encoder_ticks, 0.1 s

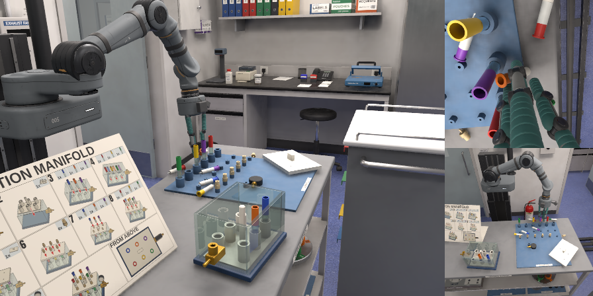R joints -12 -66 60 87 -24 41 134, 339 426 59, 12 -6 -99, -83 -56 -7, 30. Torso joints 897. Base. Camera 965 -757 509, -39 87 -31, 92 40 -3
1912,1300,2728,3043,1777,2517,3575,30,897,0,0,2048

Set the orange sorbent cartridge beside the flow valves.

1916,1295,2750,3038,1776,2493,3591,30,897,0,0,2048
